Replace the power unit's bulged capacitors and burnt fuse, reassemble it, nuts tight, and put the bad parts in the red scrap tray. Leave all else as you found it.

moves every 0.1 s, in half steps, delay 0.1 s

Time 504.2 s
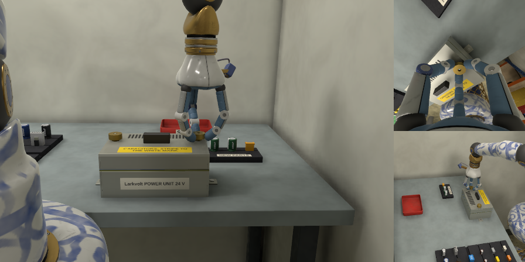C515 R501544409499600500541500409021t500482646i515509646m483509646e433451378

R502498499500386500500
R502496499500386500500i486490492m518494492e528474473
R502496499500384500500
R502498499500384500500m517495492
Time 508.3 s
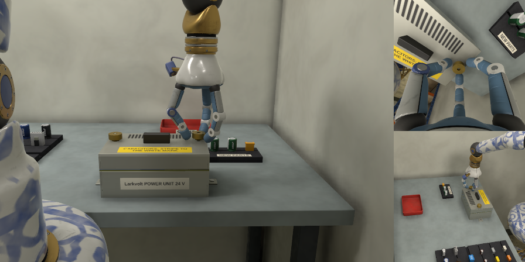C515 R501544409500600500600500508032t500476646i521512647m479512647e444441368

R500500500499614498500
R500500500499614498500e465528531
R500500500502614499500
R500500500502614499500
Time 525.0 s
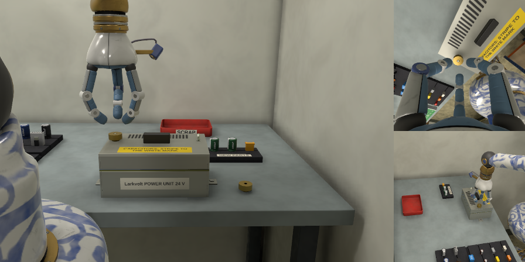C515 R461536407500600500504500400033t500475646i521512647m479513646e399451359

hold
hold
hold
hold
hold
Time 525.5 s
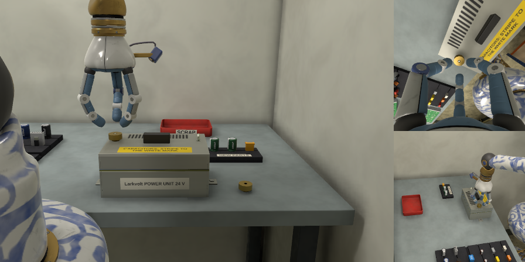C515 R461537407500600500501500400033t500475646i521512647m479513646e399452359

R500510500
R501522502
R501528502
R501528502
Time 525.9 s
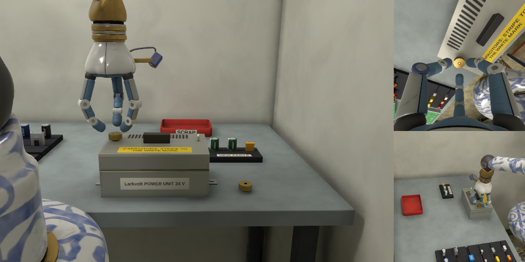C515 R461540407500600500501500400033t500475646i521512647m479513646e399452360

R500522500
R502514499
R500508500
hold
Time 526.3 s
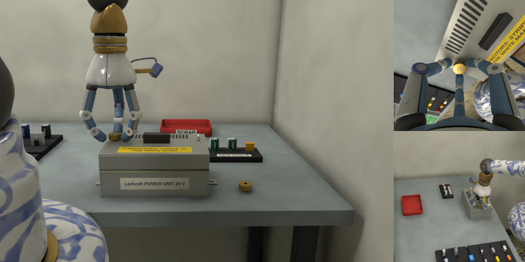C515 R461544407500600500501500400033t500475646i521512647m479513646e399454362

hold
Rt500502500i498499500m502499500
Rt500504500i496498500m503498500
hold
Rt500504500i496497500m503497500
R500500500501494502500t500504500i496497500m504498500
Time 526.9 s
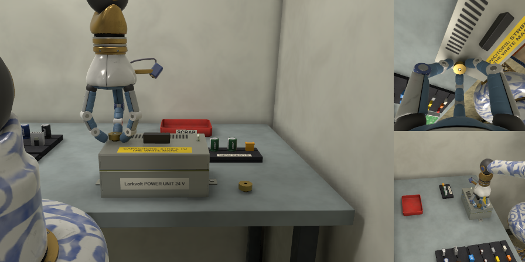C515 R461544407501600500501500400027t500479646i518511647m481511646e399454362

R500500500501488502500t500504500i496497500m504498500
R500500500498478501500t500499500i500500499m504498500
R500500500500464500500t500503499i496497498m504498499
R500500500500446500500t500509496i489492494m510495495
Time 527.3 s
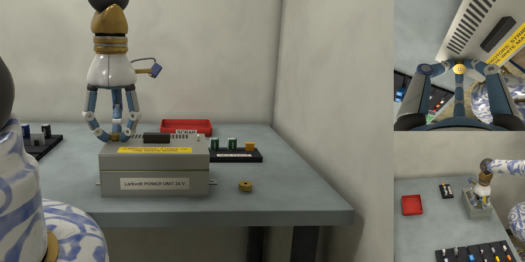C515 R461544407500600500511500401022t500481647i516510647m483509647e401452362

R500500500500432500500t500514493i482489490m517492490
R500500500500412500500t500510496i486491493m513494493
R502498499500398500500m513495493e541464479
R503498501500392500500t500509496i486490492m514495493
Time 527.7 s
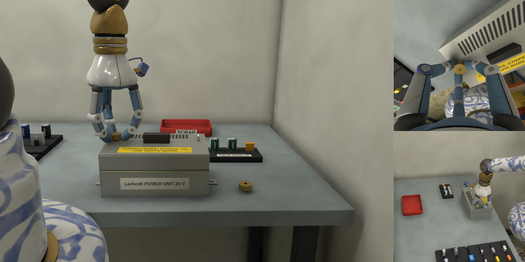C515 R461544407500600500559500419019t500483646i515510646m484507646e407446358

R501500502500390500500t500512495i485489491m516495492
R501498502500390500500t500513493i483488489m519494490
R501498502500392500500t500513493i483487489m520494489
R501500502500392500500
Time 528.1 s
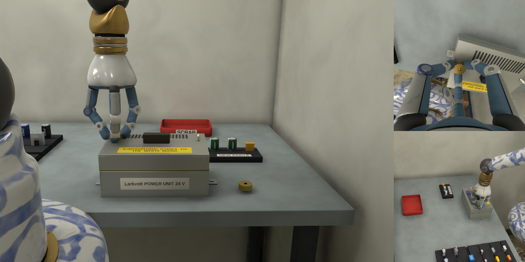C515 R461544407500600500599500488019t500483646i514510646m483506646e418438353

R501498502500390500500e542482488
R501498502500390500500
R501498502500390500500
R501498502498390501500m520495490
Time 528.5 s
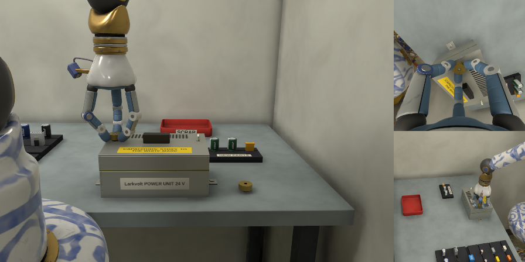C515 R461544407500600500576500566019t500483646i514510646m484506646e428434350

R501498502498392501500
R501498502500392500500
R500498500500390500500e517498493
R500498500500390500500
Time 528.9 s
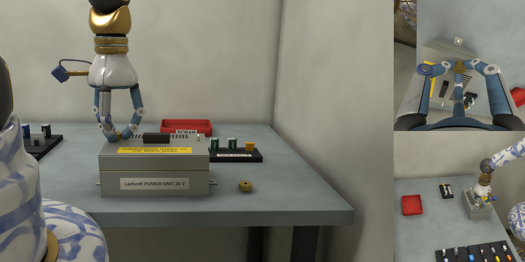C515 R461544407500600500502500600019t500482646i515509646m484506646e435432348

R498498501500392500500
R500500500500390500500m519496491
R500498500499390498500
R500498500499390498500
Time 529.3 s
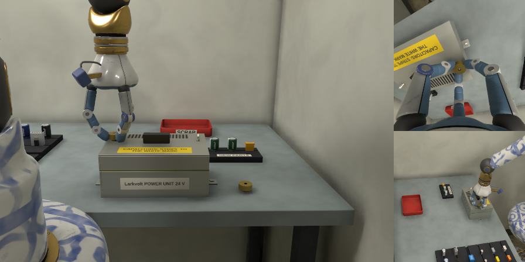C515 R461544407500600500427500569019t500483646i515509646m485507646e439431347

R500500500498390501500
R500498500498390501500
R500498500500398500500
R500498500500438500500
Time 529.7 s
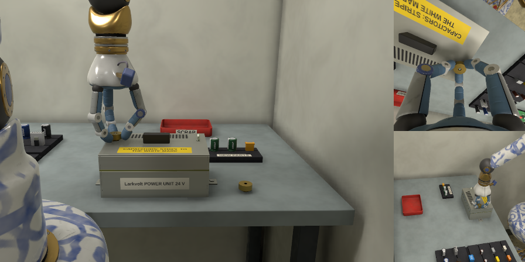C515 R461544407500600499400500492019t500483645i516509646m485508646e442431347

R500498500500478500500e496500500
Rt500511495i483490490m515496492
Rt500509496i486491492m512497494
Rt500507497i489493494m509498496
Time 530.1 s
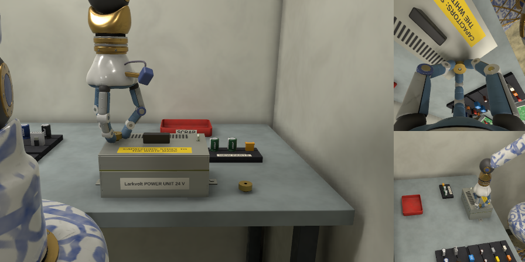C515 R461544407500600499406500465019t500483645i516509646m485508646e442431347

R502500499502504499500t500502499i496497498m504499499
R502498499502514499500t500499500i501500500m501500500
R499496498500552500500i501500500m499500500
R499496498500592500500t500498500i501500500m499500500
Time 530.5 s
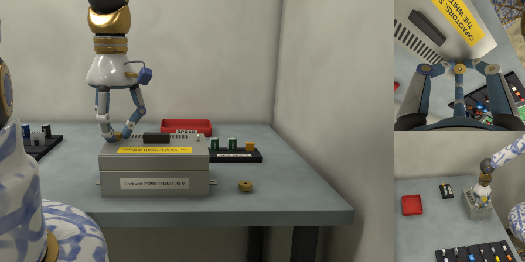C515 R461544407500600500405500469021t500482646i517510647m484509646e442431346

R500498500500610500500t500498499i501501499m498500499
R500498500501614502500t500497499i502502499m498501499
R500498500501614502500t500498500m498501499e483502503
R502498499500614500500i502501500m498502500
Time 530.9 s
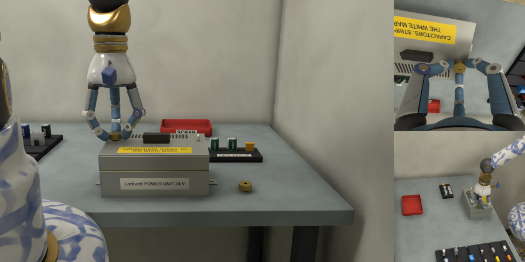C515 R461544407500600500410500544026t500479645i519511646m482510646e441431346

R500500500500614500500t500499501i501501501m498502501
R500500500500614500500t500499501
R500500500500614500500t500498501
R500500500500614500500e474506507
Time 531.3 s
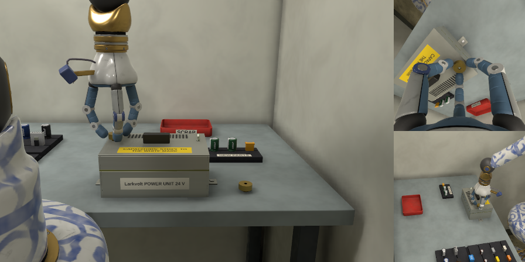C515 R461543407500600500475500597030t500477646i521512647m480512646e437431347

R502500499500614500500
R500498500500612500500m499500500
R500498500500612500500e466508510
R500500500500614500500
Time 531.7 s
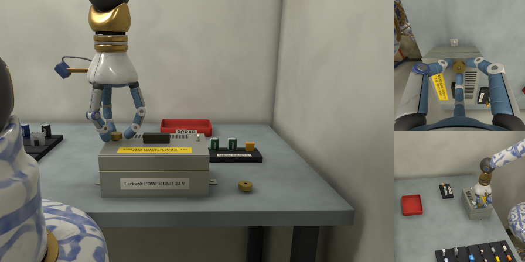C515 R461543407500600500557500582031t500476647i521512647m480512646e432433349

R500500500502614499500
R500500500502614499500e454520512
R499500498500612500500
R500500500500612500500
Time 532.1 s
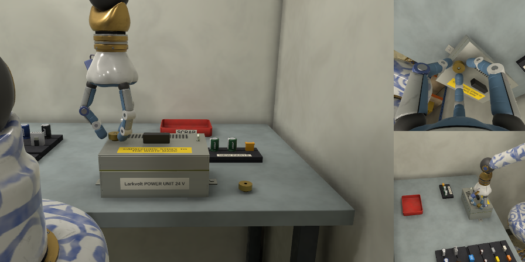C515 R461543407500600500600500509032t500476647i521512647m479512647e422436351

R500500500500614500500e444532522
R500500500500614500500
R500502500500612500500
R500502500500612500500
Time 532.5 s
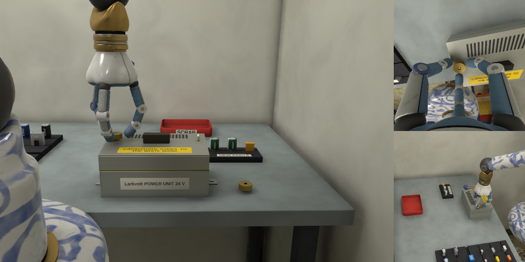C515 R461543407500600500571500430032t500476647i521512647m479512647e411443356

R499502498500614500500
R499504498500606500500e455550525
R500504500500564500500
R501502502500522500500
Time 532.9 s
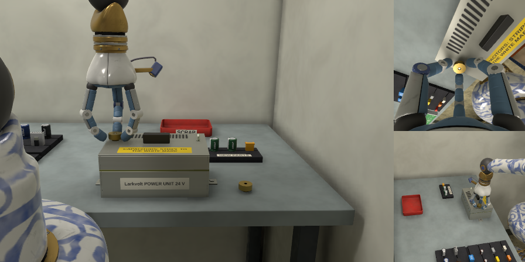C515 R461544407500600500495500400032t500476647i521512647m479512647e400453361

hold
hold
Rt500503500i497498500m502499500
Rt500505500i495497500m504498500
R499498498500496500500t500505500m504498500
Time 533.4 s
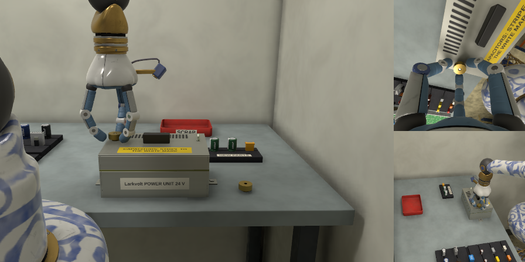C515 R461544407500600500486500401031t500477647i520512647m479512647e399454362

R499498498500486500500t500505500i495497500m504498500
R500500500500448500500t500505500i499499499m504498500
R500500500500410500500t500500499m504498500
R500500500500390500500t500502499i497497498m502499499
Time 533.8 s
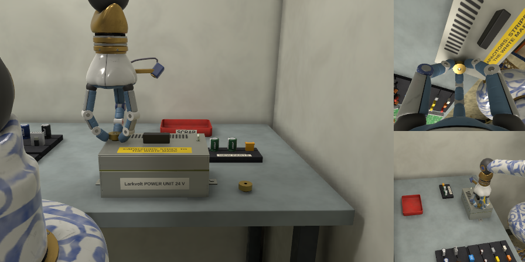C515 R461544407500600500504500400022t500482647i517510648m483509647e401452361

R502500499500386500500t500507497i490494496m508496496
R502498499500386500500t500513495i485491493m514493492
R502498499500386500500t500515493i483490491m518492490e547466478
R502498499500388500500
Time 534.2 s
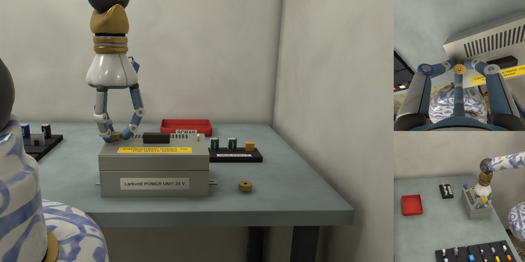C515 R461544407500600500578500437020t500482647i515510646m483507646e412442355

R503498501500388500500i484489491m518494491
R503498501500386500500t500513494
R501498502500386500500m518495491
R501498502500386500500
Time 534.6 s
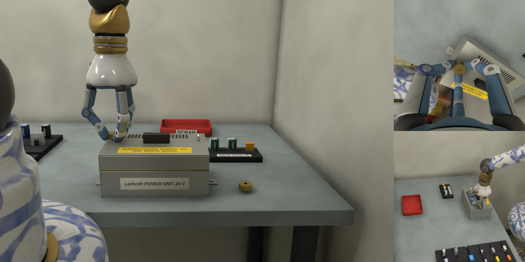C515 R461544407500600500598500518019t500483646i515510646m484507646e423436351

R503498501500386500500e534488490
R503498501500388500500
R501498502499388498500
R501498502500386500500
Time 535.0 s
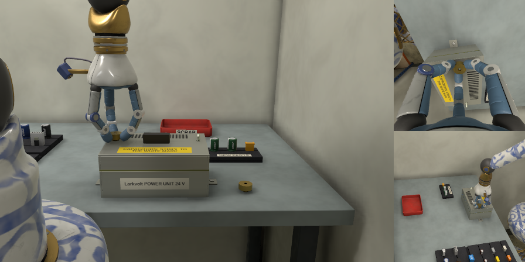C515 R461544407500600500550500586019t500483647i515509646m484507646e432433349

R501498502500386500500
R501498502500388500500
R501498502499388498500
R501498502499386498500i484489491m518495491e509498500
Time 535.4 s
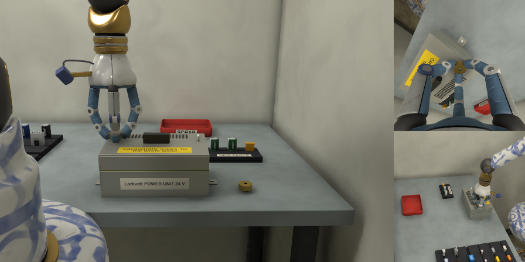C515 R461544407500600501467499594019t500483647i515509647m484507646e438431347

R500498500498386501500
R500500500498386501500
R500498500500386500500
R500498500500386500500
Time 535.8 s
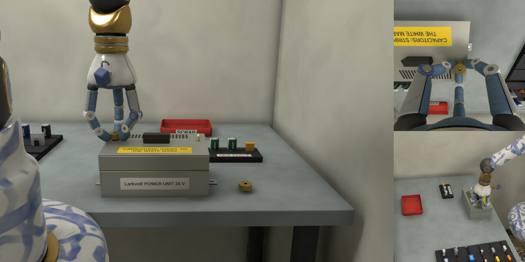C515 R461544407500600500407500536019t500483646i516509647m485508646e441431347

R500498500500394500500
R500498500500436500500
R500498500500478500500
Rt500511495i486490492m516496492
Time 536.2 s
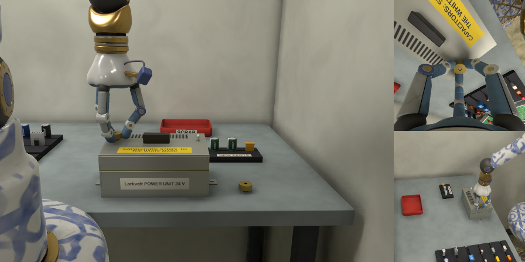C515 R461544407500600500406500467019t500483646i516509647m485508646e443430346

Rt500509496i488492494m513498494
hold
Ri488491494
R499498498
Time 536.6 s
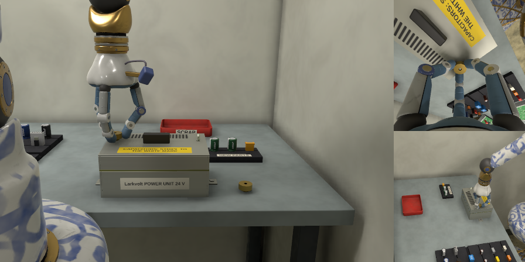C515 R461544407500600500406500465019t500483646i516510647m485509646e443430346

hold
hold
R501498497500502500500t500505498i493496497m507498497
R501498497500514500500t500501500i499500500m501500500
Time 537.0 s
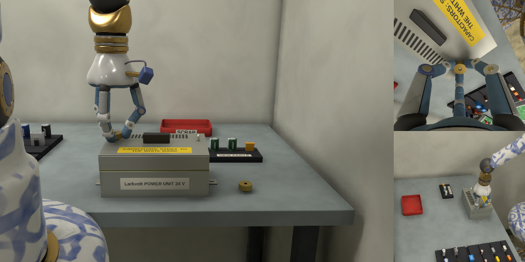C515 R461544407500600500406500466019t500483647i516509647m485509646e443430346

R499496498502552499500t500499500i501500500m499500500
R499494498502592499500t500498500i502501500m499501500e486500496
R500494500500610500500t500498499m498501499
R500498500500612500500t500498499i502502499m498501499
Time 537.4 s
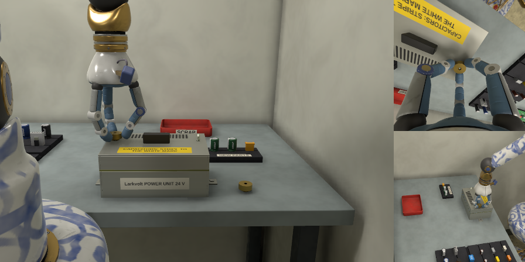C515 R461543407500600500401500513024t500481647i518510647m483510647e442430346

R502500499500612500500t500496500i503502500m496502500
R500498500500614500500m497501500
R498498501500614500500i502501500
R500500500501614502500e480504505
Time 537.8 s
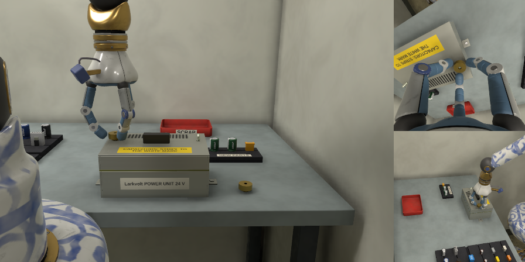C515 R461543407500600500445500584031t500477647i521512647m480512646e439431346

R502500499501614502500
R500500500500612500500
R500500500500612500500
R500500500502614499500i499500500
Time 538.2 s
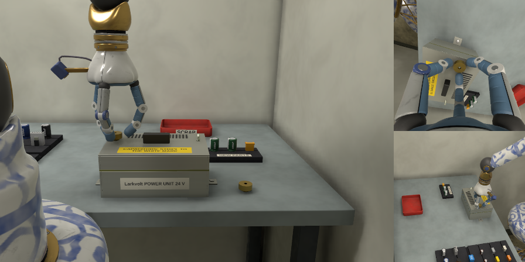C515 R461543407500600500528500596032t500477647i521512647m479512646e435432347

R500500500502614499500e467508507
R500498500500612500500
R500500500500612500500
R500500500500612500500
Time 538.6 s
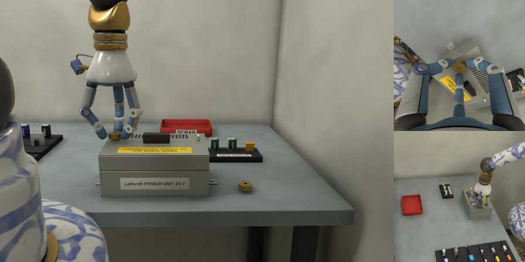C515 R461543407500600500591500541031t500477647i521512647m479512646e429433349

R500500500500612500500e450520517
R500500500500612500500
R500500500502612499500
R500500500502614499500
